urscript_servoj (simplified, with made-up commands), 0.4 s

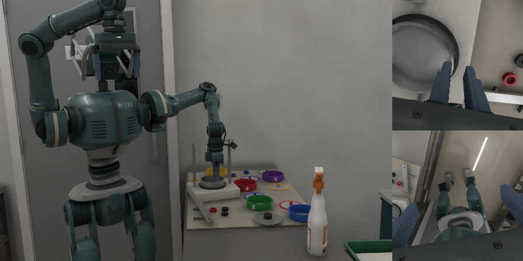R joints 156 8 -129 63 -24 106 -140, 407 -84 572, 0 0 -100, 0 -100 0, 110. L joints 53 110 -82 138 77 -64 96, 217 402 109, 0 0 -100, 90 -44 0, 18. Torso joints 489. Base. Camera 1465 -500 601, -83 53 -18, 55 84 -3
right: servoj([2.7273, 0.1465, -2.2534, 1.0949, -0.4260, 1.8555, -2.4439])
right: rq_move(0)
left: servoj([0.9250, 1.9170, -1.4248, 2.4117, 1.3503, -1.1092, 1.6837])
left: rq_move(214)
set_torso([0.489])
set_base([0.000, 0.000, 0.0000])

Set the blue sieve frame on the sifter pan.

left: servoj([0.9444, 1.7030, -1.2822, 2.1801, 1.4387, -1.2557, 1.3558])
set_base([0.000, 0.000, 0.0003])
